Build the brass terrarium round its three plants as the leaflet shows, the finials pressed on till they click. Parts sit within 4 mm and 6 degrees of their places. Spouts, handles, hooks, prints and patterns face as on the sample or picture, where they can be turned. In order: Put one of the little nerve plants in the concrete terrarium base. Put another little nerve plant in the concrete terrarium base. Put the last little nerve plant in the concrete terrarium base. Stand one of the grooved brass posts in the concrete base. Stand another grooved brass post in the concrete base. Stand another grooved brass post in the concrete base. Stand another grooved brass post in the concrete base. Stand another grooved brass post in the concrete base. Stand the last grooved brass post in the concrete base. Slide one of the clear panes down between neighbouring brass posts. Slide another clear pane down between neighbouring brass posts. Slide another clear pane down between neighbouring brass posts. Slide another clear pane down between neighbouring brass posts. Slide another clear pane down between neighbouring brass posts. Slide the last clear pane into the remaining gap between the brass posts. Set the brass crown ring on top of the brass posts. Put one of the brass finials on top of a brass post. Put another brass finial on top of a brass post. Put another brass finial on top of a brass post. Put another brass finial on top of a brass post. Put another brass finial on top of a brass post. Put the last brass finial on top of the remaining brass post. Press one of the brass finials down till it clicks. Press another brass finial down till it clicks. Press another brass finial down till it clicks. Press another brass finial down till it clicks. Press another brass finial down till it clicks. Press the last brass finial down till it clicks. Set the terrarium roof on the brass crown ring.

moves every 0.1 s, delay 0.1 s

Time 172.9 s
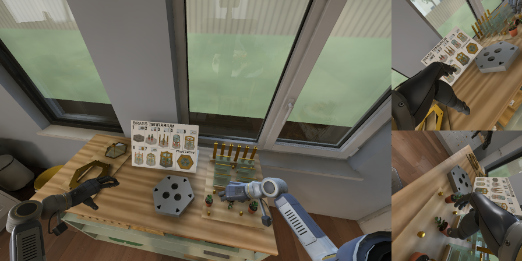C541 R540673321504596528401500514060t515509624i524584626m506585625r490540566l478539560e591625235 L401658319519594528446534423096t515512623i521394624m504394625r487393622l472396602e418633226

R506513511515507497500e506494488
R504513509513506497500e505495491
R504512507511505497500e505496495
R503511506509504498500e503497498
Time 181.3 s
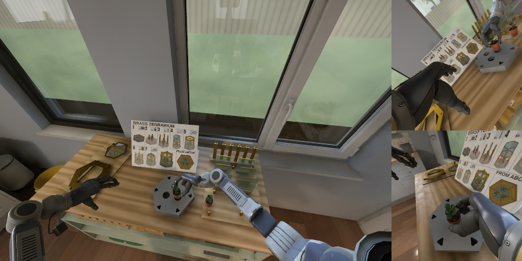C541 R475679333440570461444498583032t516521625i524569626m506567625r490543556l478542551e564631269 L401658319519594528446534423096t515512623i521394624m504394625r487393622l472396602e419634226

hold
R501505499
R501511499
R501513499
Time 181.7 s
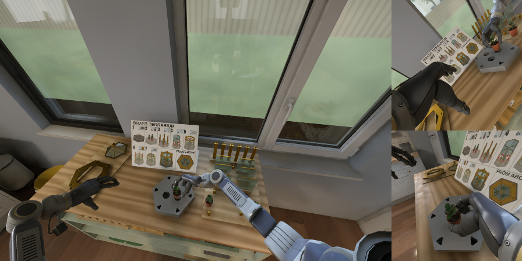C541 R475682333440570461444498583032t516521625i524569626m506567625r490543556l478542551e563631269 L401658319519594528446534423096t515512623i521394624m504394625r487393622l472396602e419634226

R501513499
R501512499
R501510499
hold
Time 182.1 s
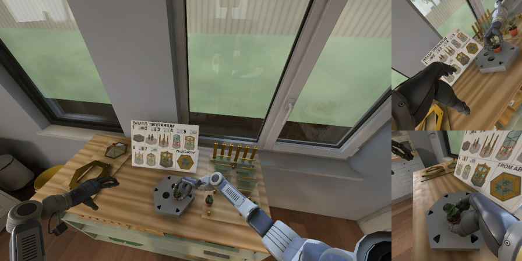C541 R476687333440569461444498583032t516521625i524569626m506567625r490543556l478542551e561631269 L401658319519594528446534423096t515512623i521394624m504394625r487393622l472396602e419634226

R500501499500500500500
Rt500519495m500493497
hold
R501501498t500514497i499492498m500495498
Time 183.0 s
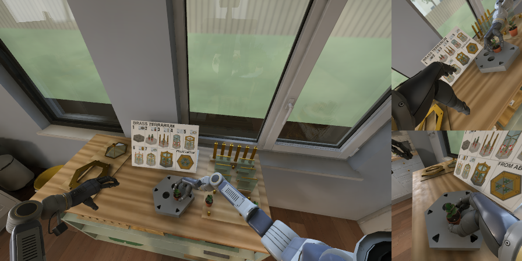C541 R476687333440569461444498583036t516519625i525571626m506569625r490543556l478542551e562631269 L401658319519594528446534423096t515512623i521394624m504394625r487393622l472396602e419634226

R500487499t500490500i499512499m500512500r500498504l500498504e506498501
R501481499t499492500m500511500r500499504l500499503
R502476500t499496499m500508500r500498507l501498506
R502469499i500502500m500503500
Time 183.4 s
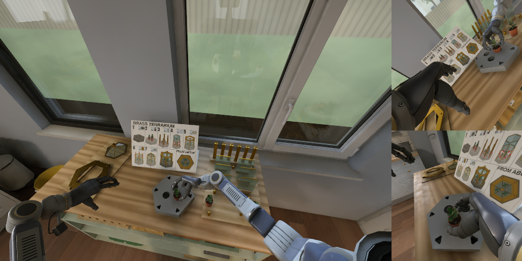C541 R476681333440570461444498583056t516510625i524582625m506581625r490541559l478540554e564631269 L401658319519594528446534423096t515512623i521394624m504394625r487393622l472396602e419634226

R503465498501500499500t499500500r500500504l500500503
R511467496503501494500r500500502l500500502
R521473494506501490500r500500502
R527481493508501487500e514501487
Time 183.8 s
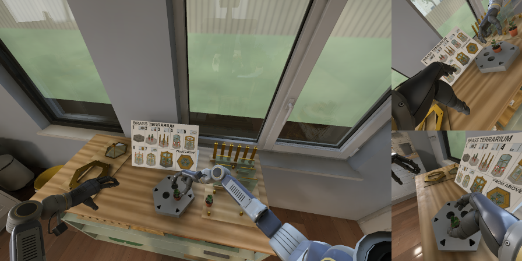C541 R479667332444574464445499583058t515510624i524583625m506582625r490541564l478539558e569631265 L401658319519594528446534423096t515512623i521394624m504394625r487393622l472396602e419634226

R529490492509501485500r500500501l501500501e511502485
R531496492510501485500r500500501e506504481
R531500491510501484500e502505479
R531502491510501483500
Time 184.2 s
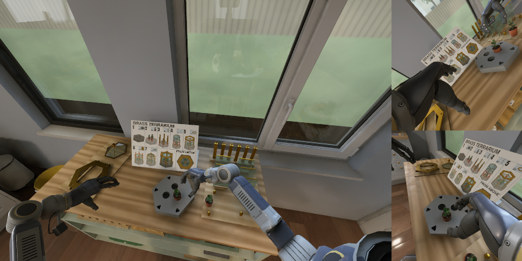C541 R492664330461589477446499584057t515510625i524583625m506582625r490540566l479539559e571633256 L401658319519594528446534423096t515512623i521394624m504394625r487393622l472396602e419634226

R531503491509501484500
R530505492509501484500
R528507492508501484500
R525508493507501486500e484505474
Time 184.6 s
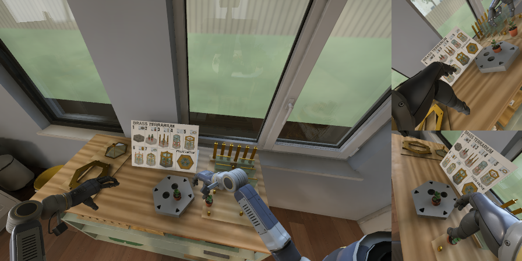C541 R506666327483598491448499586057t515510625i524583625m506582625r490540566l479539560e566636244 L401658319519594528446534423096t515512623i521394624m504394625r487393622l472396602e419634226

R520509494506501489500e495501481
R515510495504501492500e512497492
R512511496503500494500
R507509497
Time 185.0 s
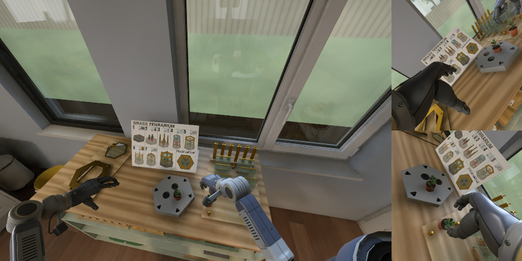C541 R514669326497600498450500586057t515510625i524583625m506582625r490540566l479539560e567636239 L401658319519594528446534423096t515512623i521394624m504394625r487393622l472396602e419634227

R503505499
hold
hold
hold
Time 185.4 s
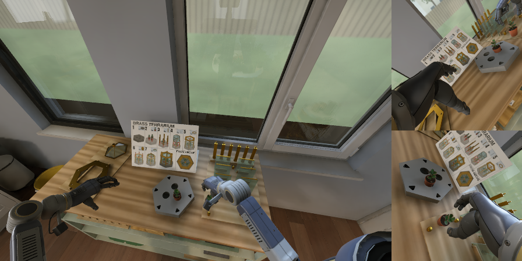C541 R516672326500600500449500586057t515510625i524583625m506582625r490540566l479539560e570636239 L401658319519594528446534423096t515512623i521394624m504394625r487393622l472396602e419634226

hold
R500505499t500504500i500496500m500496500
R500511499t500505500i500495500m500495500
R501518499501501500500i500495500m500495500
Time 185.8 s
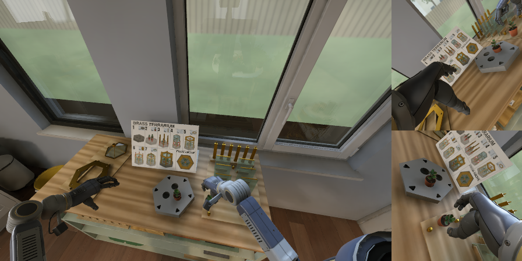C541 R515673326500600500449500586054t515512625i524581626m506580625r490540566l479539560e570635239 L401658319519594528446534423096t515512623i521394624m504394625r487393622l472396602e419634227

R500523499t500504500i500495500m500495500
R500526499t500504500i500495500m500495500
R500525499t500504500i500495500m500495500
R501519499t500504500i500495500m500495500
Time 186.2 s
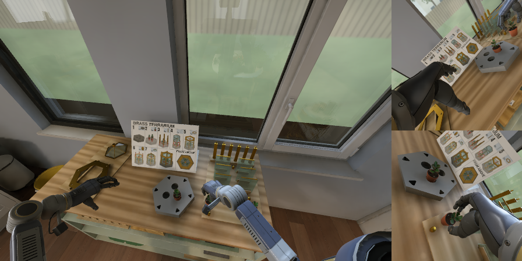C541 R515684326500600500450500587042t515517625i524575626m506574625r490540566l479539560e572635239 L401658319519594528446534423096t515512623i521394624m504394625r487393622l472396602e419634227

R501513499t500504500i500495500m500495500
R501506499t500505500i500494500m500495500
Rt500505500i500494500m500495500
Rt500503499i500498499m500499499
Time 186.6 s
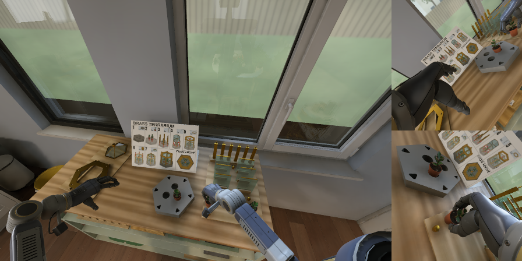C541 R515689326500600500450500587034t515520625i524569626m506569625r490540566l479539560e572635239 L401658319519594528446534423096t515512623i521394624m504394625r487393622l472396602e419634226

Rt501510498i499496499m500496499r500500498l500500499
Rt501517496i499494498m500494497r500500497l500500497
Rt501518496i499492498m500492497l501500497
Rt501518496i499490498m500491497r500500497
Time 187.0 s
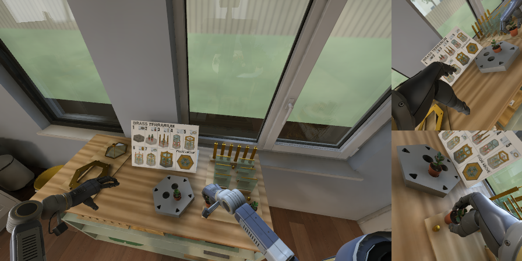C541 R515689326500600500450500587032t515522624i524569625m506568625r490540564l479539558e573635239 L401658319519594528446534423096t515512623i521394624m504394625r487393622l472396602e419634226

Rr500500497l501501498
Rt502518496l501500498
R500498499r500500497l500500498
R500496499l500500498
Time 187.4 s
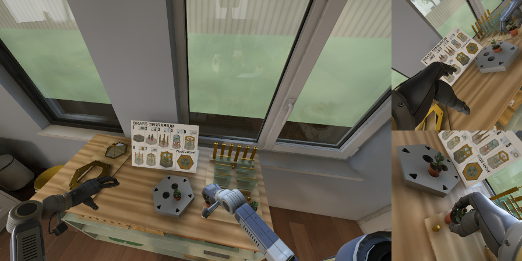C541 R515689326500600500450500587031t515522624i524568626m507568625r490540561l479540555e573635239 L401658319519594528446534423096t515512623i521394624m504394625r487393622l472396602e419634226

R500491499e495502499
R500485499r500501497l500501498
R498477500
R497472500
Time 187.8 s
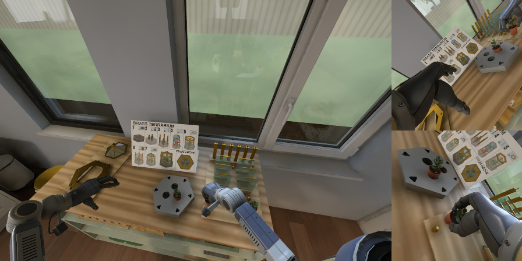C541 R515684326500600500450500587031t515522624i524568626m507568625r490541558l478540552e571635238 L401658319519594528446534423096t515512623i521394624m504394625r487393622l472396602e419633226

R493473500r500501499l500501499
R491477501
R490479501
R489480500r500501499e476504503
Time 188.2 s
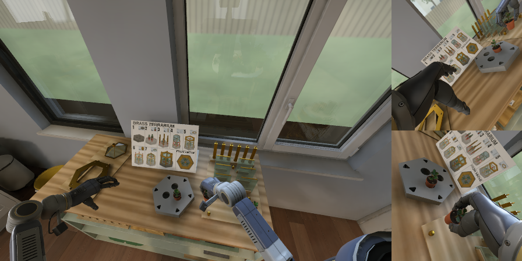C541 R511673327500600500450500587031t515522624i524568626m507568625r490542557l478541551e562637239 L401658319519594528446534423096t515512623i521394624m504394625r487393622l472396602e418634226

R486482500e499500516
R483484501e520495532
R481483504500500500500e525491541
R477484504e516489542
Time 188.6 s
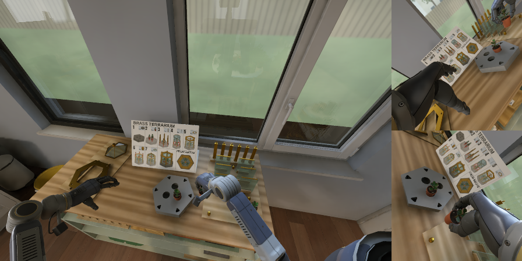C541 R505665327500600500450500587031t515522624i524568626m507568625r490542556l478541551e567636250 L401658319519594528446534423096t515512623i521394624m504394625r487393622l472396602e419633227

R466485505e505488548
R455486506e491487551
R449489507e481486549
R448494506
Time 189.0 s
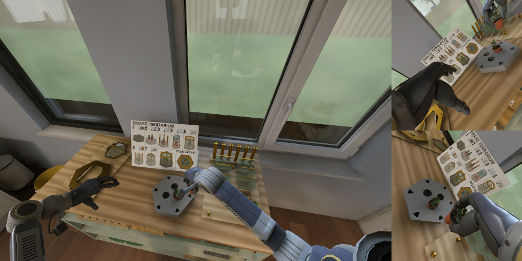C541 R489659331500600500450500587031t515522624i524568626m507568625r490542556l478541551e564630271 L401658319519594528446534423096t515512623i521394624m504394625r487393622l472396602e418634226

R449502506
R452510506500499501500
R460521504
R470530503
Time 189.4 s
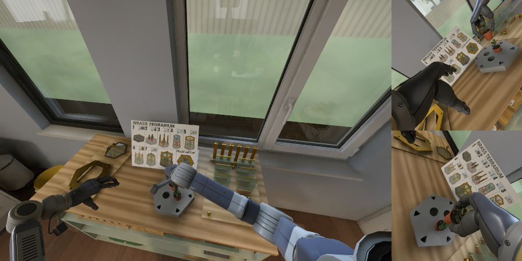C541 R469660334500600499450501587031t515522624i524568626m507568625r490542556l478541551e554625282 L401658319519594528446534423096t515512623i521394624m504394625r487393622l472396602e419634226

R482533502
R491531500e493500500
R498525499
R501517499
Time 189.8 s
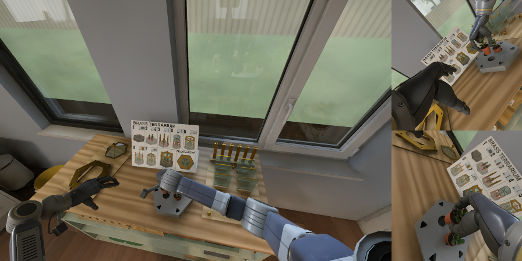C541 R459674335500600499450501586031t515522624i524568626m507568625r490542556l478541551e547624284 L401658319519594528446534423096t515512623i521394624m504394625r487393622l472396602e419634226

R502510499t503518496i498491497r499501500
R501505498
hold
hold
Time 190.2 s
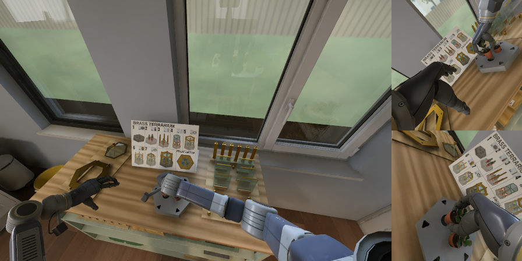C541 R459678335500600499450500586031t516522624i524568625m506567625r490543556l478541551e547624283 L401658319519594528446534423096t515512623i521394624m504394625r487393622l472396602e419634226

hold
R502499500
hold
R501502499
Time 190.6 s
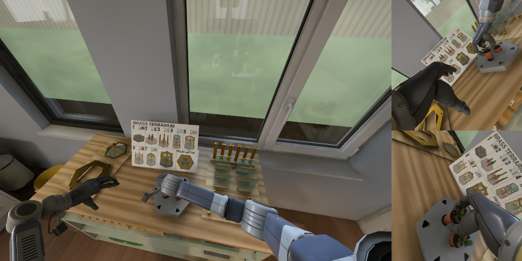C541 R459678335500600499450500586031t516522624i524568625m506567625r490543556l478541551e547624283 L401658319519594528446534423096t515512623i521394624m504394625r487393622l472396602e419634226

R501508499
R501512499
R501513499
R501512499
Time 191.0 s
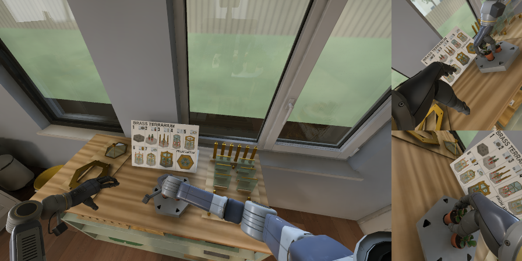C541 R459683335500600499449500586031t516522624i524568625m506567625r490543556l478541551e546625283 L401658319519594528446534423096t515512623i521394624m504394625r487393622l472396602e419634226

R501511499
R501507499t500518496i499491498
hold
R501500499
